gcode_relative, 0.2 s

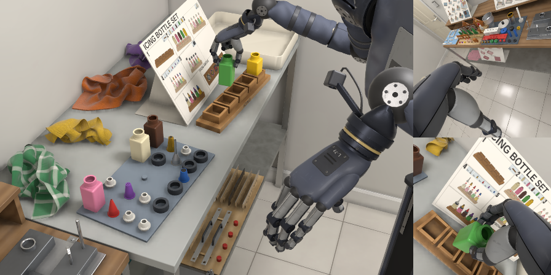R 178 -647 185, 0 0 -100, 72 -69 0, 38, tips 16 19 124, 23 72 125, 6 72 125, -10 43 56, -22 42 51. L 498 201 437, 0 0 -100, -100 0 0, 96, tips 15 12 123, 21 -106 124, 4 -106 125, -13 -107 122, -28 -104 102. Camera 856 610 997, -34 -71 -62, -90 44 0

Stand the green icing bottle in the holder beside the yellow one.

T1 G91 G1 X-39.7 Y-25.5 Z-2.4 A0.2 B-0.3 C-4.6 S23.5
